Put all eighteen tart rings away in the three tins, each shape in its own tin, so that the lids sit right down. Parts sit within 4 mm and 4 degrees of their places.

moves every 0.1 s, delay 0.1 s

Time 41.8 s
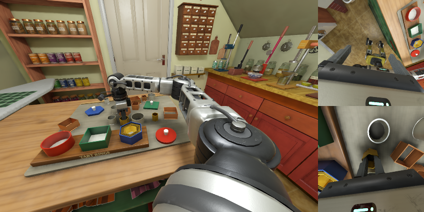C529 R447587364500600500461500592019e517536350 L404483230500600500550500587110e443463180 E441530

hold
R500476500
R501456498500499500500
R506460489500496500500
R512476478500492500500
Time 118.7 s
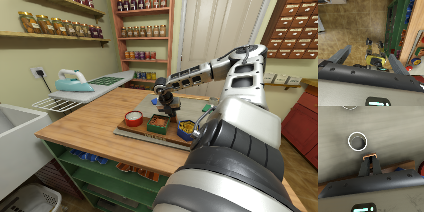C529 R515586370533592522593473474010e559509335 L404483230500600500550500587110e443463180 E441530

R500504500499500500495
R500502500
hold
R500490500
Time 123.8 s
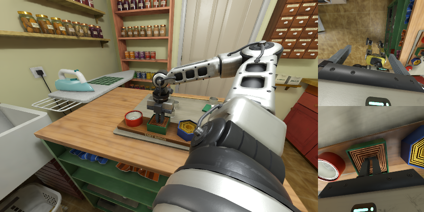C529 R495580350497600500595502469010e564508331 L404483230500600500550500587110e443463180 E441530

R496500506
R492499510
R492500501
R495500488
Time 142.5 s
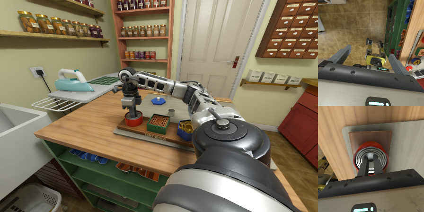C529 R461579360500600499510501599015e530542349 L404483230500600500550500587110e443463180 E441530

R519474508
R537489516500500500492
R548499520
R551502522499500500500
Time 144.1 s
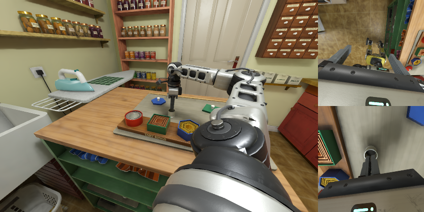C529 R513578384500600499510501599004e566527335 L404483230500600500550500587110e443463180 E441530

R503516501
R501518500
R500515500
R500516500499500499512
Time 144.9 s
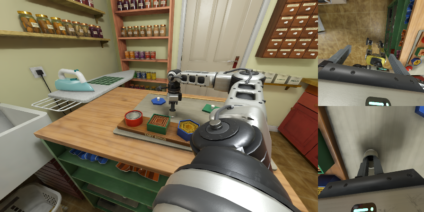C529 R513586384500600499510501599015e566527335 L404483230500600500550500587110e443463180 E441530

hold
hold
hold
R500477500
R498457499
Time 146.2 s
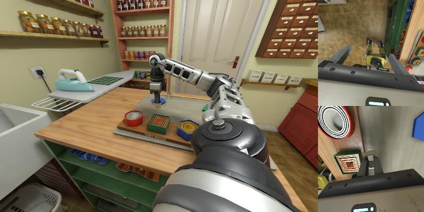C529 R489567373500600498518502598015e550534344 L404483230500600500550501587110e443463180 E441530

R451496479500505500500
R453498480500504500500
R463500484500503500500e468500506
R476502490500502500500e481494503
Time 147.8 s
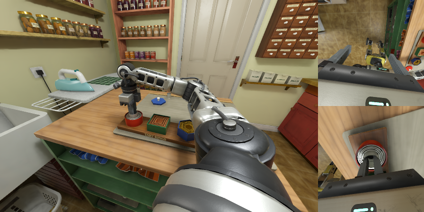C529 R461577360501600500527500596015e530539349 L404483230500600500550500587110e443463180 E441530

R500505500
hold
R500501500
hold
R500501500500500500492
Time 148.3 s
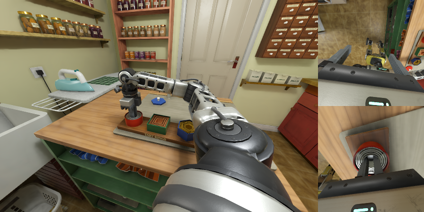C529 R461581360501600500527500596015e531540349 L404483230500600500550500587110e443463180 E441530

hold
hold
hold
R500496500
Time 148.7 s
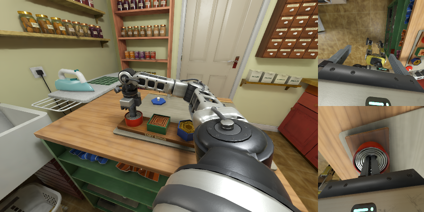C529 R461581360501600500527500596004e531540349 L404483230500600500550500587110e443463180 E441530

R500480500
R501466502501501500500
R508473513503506501500
R516489526505511501540
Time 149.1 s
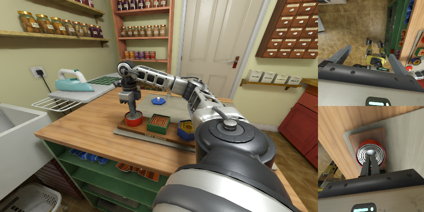C529 R462571363500600502531498595004e530537350 L404483230500600500550500587110e443463180 E441530

R523497536507514501540
R526499541508516501532
R527499543509517502500
R527499543509518503500
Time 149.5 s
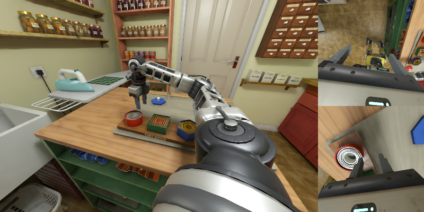C529 R471570377500599512549490587045e536536349 L404483230500600500550500587110e443463180 E441530

R526500543509517504500
R526501542509517504500
R527502542509517505500
R527502543509517505500
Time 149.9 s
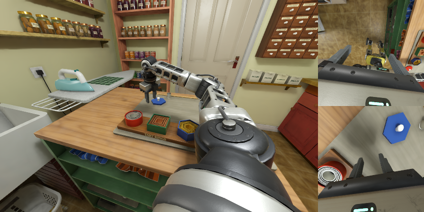C529 R482570396499597525570483569045e542536347 L404483230500600500550500587110e443463180 E441530

R526502543508517506500
R526503542508516506500
R526504542509516507500
R526504542509516507500
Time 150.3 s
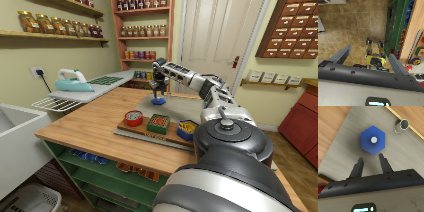C529 R494571415498593537587484547045e546535346 L404483230500600500550500587110e443463180 E441530

R526505542509516508500
R525506542509515508500
R525507542509515509500
R524507540508514509500
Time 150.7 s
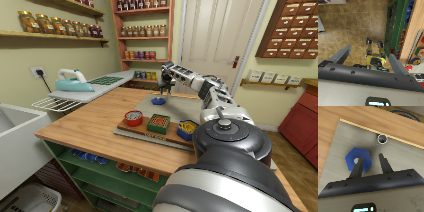C529 R506574436497586550598492521045e544537346 L404483230500600500550500587110e443463180 E441530

R520505534507512508500
R513504525506508506500
R506502513503504503500
hold
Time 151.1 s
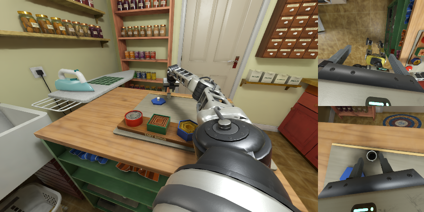C529 R513576447496582557600500507045e539538348 L404483230500600500550500587110e443463180 E441530

hold
hold
R500510505
R500517510
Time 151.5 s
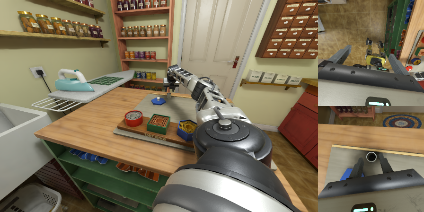C529 R513577448496582557600500507045e538538348 L404483230500600500550500587110e443463180 E441530

R499516509
R499510506
hold
hold
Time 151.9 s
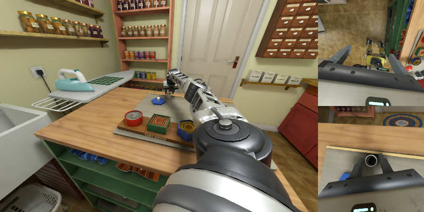C529 R513582450496582557600500507045e533540349 L404483230500600500550500587110e443463180 E441530

R500500500
R500500500500500500487
hold
hold
hold
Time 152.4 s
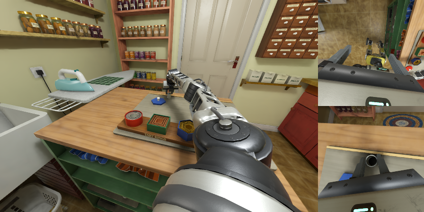C529 R513582450496582557600500507034e532540349 L404483230500600500550500587110e443463180 E441530

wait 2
R500477500
R499457499
R494464488501496500500
R487483477501492500500
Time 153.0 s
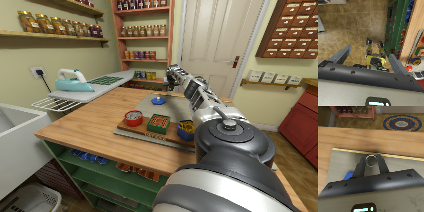C529 R512571450495582557600500508034e535536349 L404483230500600500550500587110e443463180 E441530

R482492466500488500500
R476492457499485500500
R473492451499483500500
R472493449499482500500
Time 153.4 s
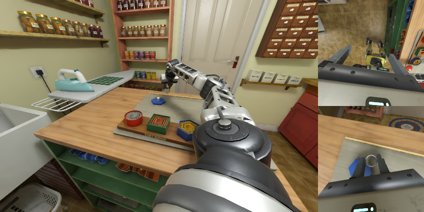C529 R505567437487582556597499524034e549535345 L404483230500600499550501587110e443463180 E441530

R472494449499482500500
R472495449499482500500e522493488
R472495449499482501500e517496489
R472495449499482501500
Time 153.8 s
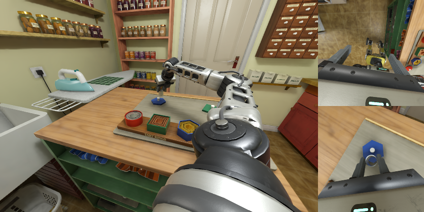C529 R494564415473582551588499548034e561530339 L404483230500600499550501587110e443463180 E441530

R472497449499482500500
R471498449499482500500
R471499450499483500500
R472499450499483500500
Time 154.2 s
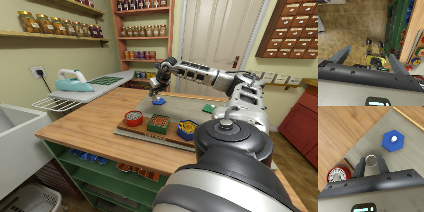C529 R481562390459582541570499571034e566529335 L404483230500600500550500587110e443463180 E441530

R473499450500482500500
R473500450500482500500
R477501459499486500500
R484501471499490500500
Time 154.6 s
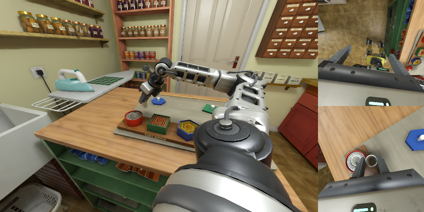C529 R469561369451582529550499587034e565529336 L404483230500600500550500587110e443463180 E441530

R491506484499494501500
R497512494
R500511500500500500500
hold
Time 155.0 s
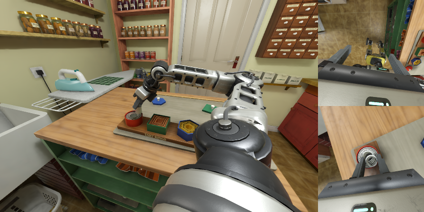C529 R466565363448582525544500590034e565529336 L404483230500600500550500587110e443463180 E441530

hold
hold
R490500498
R480500497
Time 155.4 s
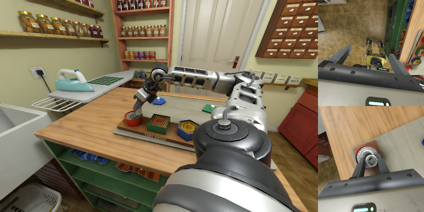C529 R466565363449582525544500590034e565529336 L404483230500600500550500587110e443463180 E441530

R482501497
R489503498
R496504499
R499507500
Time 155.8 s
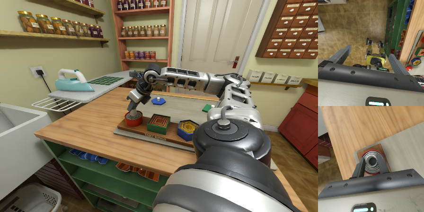C529 R459566362449582525544500590034e559531340 L404483230500600500550500587110e443463180 E441530

R500515500
R500522499
R500519500
R500512500
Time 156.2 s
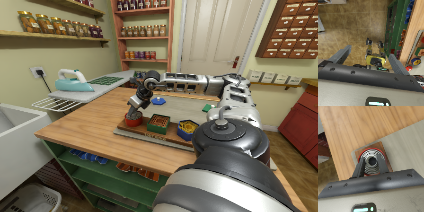C529 R459573362448582525544500590034e559531340 L404483230500600500550500587110e443463180 E441530

hold
R500502500
hold
hold
R504501495
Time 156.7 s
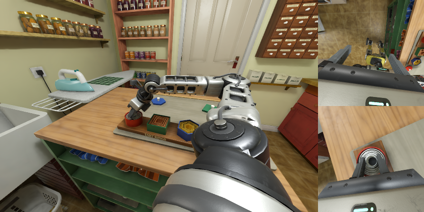C529 R459575362448582526544500590034e559531340 L404483230500600500550500587110e443463180 E441530

R508501492
R508500497
R506500506
R500501510
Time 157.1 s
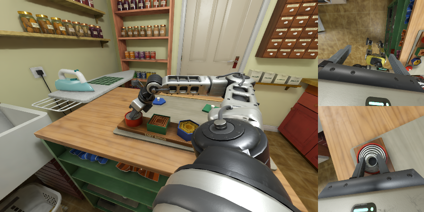C529 R462575360448582526544500590034e562530338 L404483230500600500550500587110e443463180 E441530

R494501510500500499500
R490501505
R489500500
R491500494
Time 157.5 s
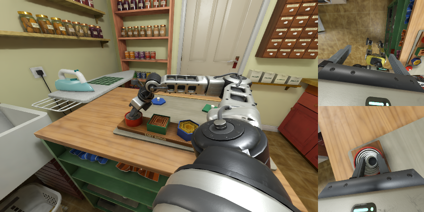C529 R460575364449582525544500590034e559531340 L404483230500600500550500587110e443463180 E441530

R495500490
R500500489
R505500491
R508500498
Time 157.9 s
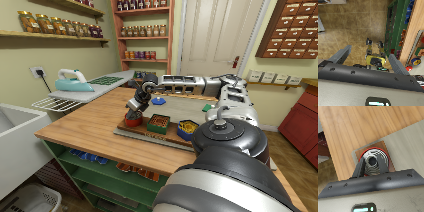C529 R458575360449582525544499590034e559532340 L404483230500600500550500587110e443463180 E441530

R508500504
R505500506
R503500506
R500500505
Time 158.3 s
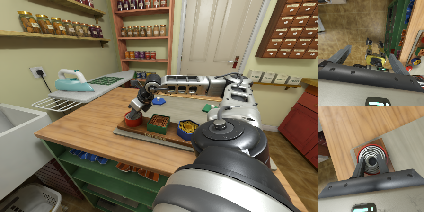C529 R461575360449582525544500590034e560530339 L404483230500600500550500587110e443463180 E441530

R497500504
R495500502
R495500501
R496500498
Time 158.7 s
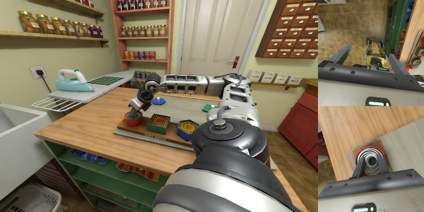C529 R460575362449582525544500590034e559531340 L404483230500600500550500587110e443463180 E441530

R497500495
R500500494
R502500496
R503500500
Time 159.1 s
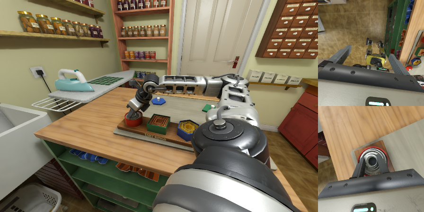C529 R459575360449582525544500590034e559531340 L404483230500600500550500587110e443463180 E441530

R503500503
hold
hold
hold
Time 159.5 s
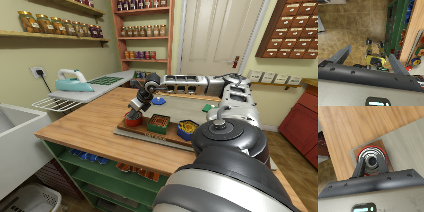C529 R460575361449582525544500590034e560531339 L404483230500600500550500587110e443463180 E441530

R501500502
R501500503
R502500503
R502500503
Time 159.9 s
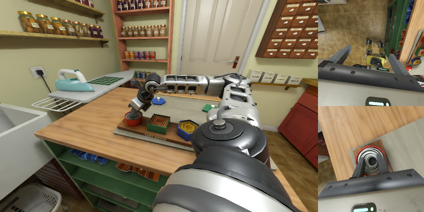C529 R460575362449582525544500590034e560531339 L404483230500600500550500587110e443463180 E441530

hold
hold
R499500499
R498500497
R497500495
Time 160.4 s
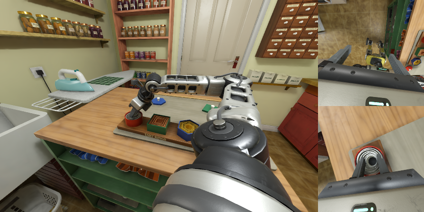C529 R460575362449582525544500590034e560531339 L404483230500600500550500587110e443463180 E441530

R497500496
R497500497
hold
R500500499
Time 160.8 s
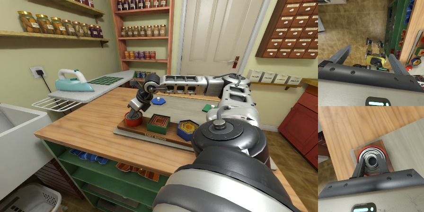C529 R459575361449582525544500590034e559531340 L404483230500600500550500587110e443463180 E441530

R501500501
hold
R501500501
R501501501
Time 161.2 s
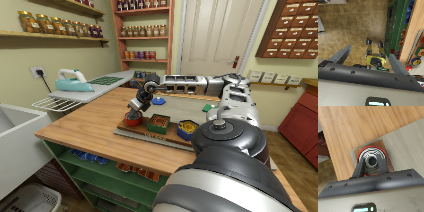C529 R459575361449582525544500590034e559531340 L404483230500600500550500587110e443463180 E441530

hold
R500502500
hold
hold
R500501500499500500504
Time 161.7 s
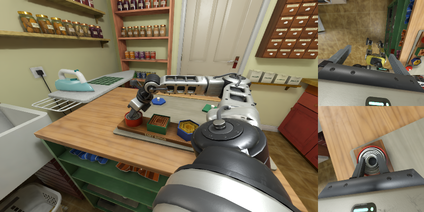C529 R460575361449582526544499590034e559531340 L404483230500600500550500587110e443463180 E441530

hold
R500502500
hold
R500496500
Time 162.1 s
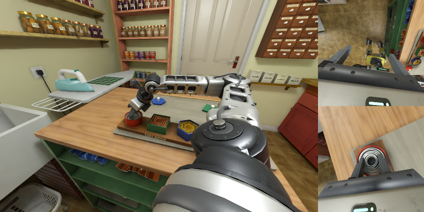C529 R460575361449582525544500590038e559531340 L404483230500600500550500587110e443463180 E441530

R500487500
R503483508
R511490522500500499500
R519496536499500498500e506499497
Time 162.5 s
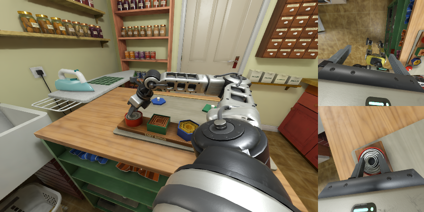C529 R461570364449582525544500590038e560530339 L404483230500600500550500587110e443463180 E441530

R524499545499500498500e505501497
R526500549499500498500
R527502550499500498500
R526503550499500498500
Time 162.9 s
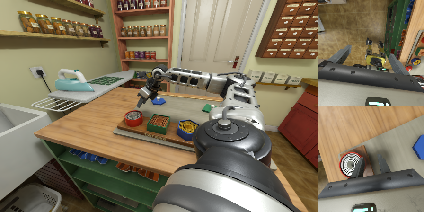C529 R471569383452584523544500590038e561531338 L404483230500600500550500587110e443463180 E441530

R526504550500500497500
R526506550500500497500
R526507550499500497500
R526508549
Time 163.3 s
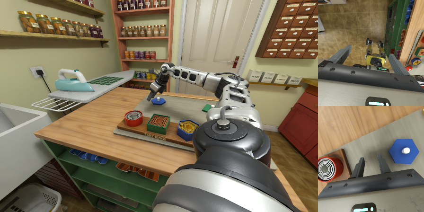C529 R480571402454586522544500590038e557532341 L404483230500600500550500587110e443463180 E441530

R524509548500500498500
R522509542500501498500
R516508531500501498500e469502512
R510505520500500498500
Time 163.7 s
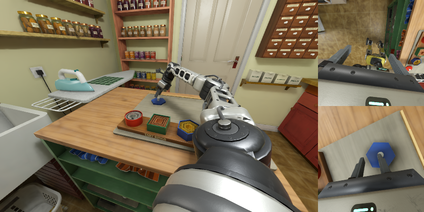C529 R490575422456588520544501590038e545536346 L404483230500600500550500587110e443463180 E441530

R505502510
hold
hold
hold
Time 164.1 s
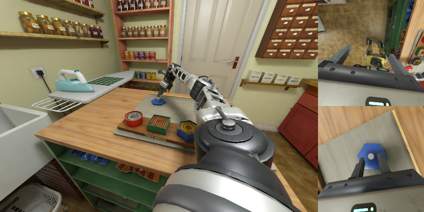C529 R493577428458588520543500590038e538537348 L404484230500600500550500587110e443463179 E441530

R495517503
R490531505
R491528504
R496514502
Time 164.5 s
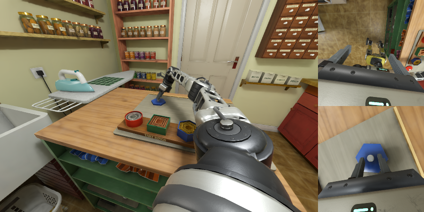C529 R491584429458589520543500590038e535539349 L404484230500600500550500587110e443463179 E441530

R499504501
hold
R499500500
R500500500500500500479
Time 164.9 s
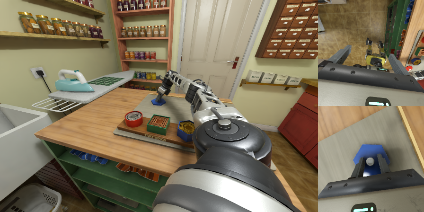C529 R490588429458588520544500590038e533540349 L404484230500600500550500587110e443463179 E441530

hold
R500500500
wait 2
R500500500500500500495
hold
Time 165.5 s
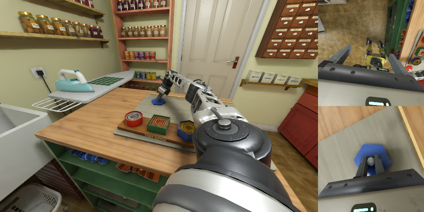C529 R490588429458588520544500590020e533540349 L404484230500600500550500587110e443463179 E441530

hold
R500477500
R501457498500499500500
R506462484500493500500
R512481470500486500500
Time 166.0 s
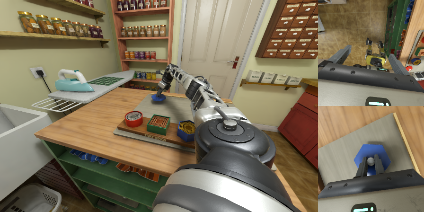C529 R490576428457588519542500591020e534537349 L404484230500600500550500587110e443463179 E441530

R516491463500482500500
R516493460500480500500
R515493458499480500500
R516493458499480500500e533492483
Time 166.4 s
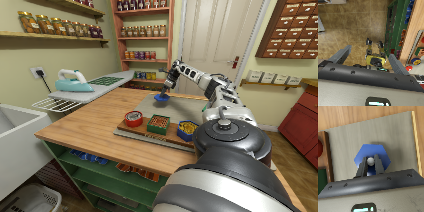C529 R497572412454589509517499599020e551534344 L404484230500600500550500587110e443463179 E441530

R516494458499479500500e529494483
R516494458499479501500e526494483
R516495458499480501500
R516496458499480500500
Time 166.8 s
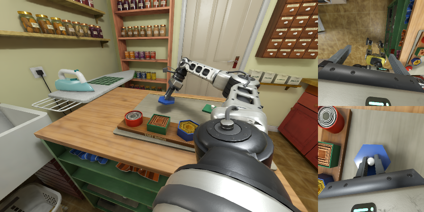C529 R504568395453588494487500599020e564530337 L404483230500600500550500587110e443463180 E441530

R516496459500480500500
R516496459500480500500
R516497458499480500500
R516497459499480500500
